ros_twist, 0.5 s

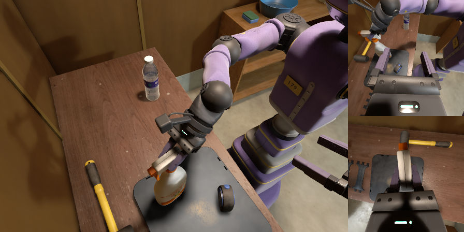R 561 47 272, 69 18 -70, 25 -97 0, 24. L 352 191 392, 17 -93 -33, -99 -14 -9, 68. Camera 640 230 720, -26 -52 -81, -90 44 1

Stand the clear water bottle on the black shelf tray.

right_twist: {linear: {x: 0.000, y: 0.000, z: -0.004}, angular: {x: 0.00, y: 0.00, z: 0.00}}
right_gripper: {position: 0.068}
left_twist: {linear: {x: -0.001, y: 0.000, z: 0.000}, angular: {x: 0.00, y: 0.00, z: 0.00}}
left_gripper: {position: 0.068}
